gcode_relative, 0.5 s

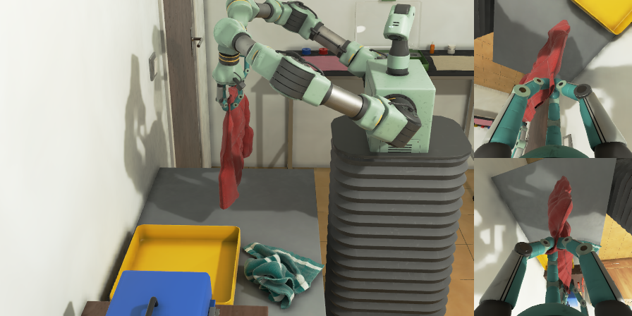R 537 -116 1201, 8 14 -99, -74 67 4, 3, tips 0 -5 146, 5 8 146, -13 6 146. L 538 93 1199, 8 -16 -98, 51 85 -9, 0, tips 0 6 147, 8 -8 148, -6 -1 147. Base. Camera 326 1822 1891, 10 -89 -45, -100 -9 -2

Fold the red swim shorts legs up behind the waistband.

T1 G91 G1 X0.3 Y-0.4 Z-0.3 A0.1 B0.0 C-0.6 S36.4
T2 G91 G1 X0.9 Y0.5 Z0.3 A0.4 B0.0 C0.0 S45.1
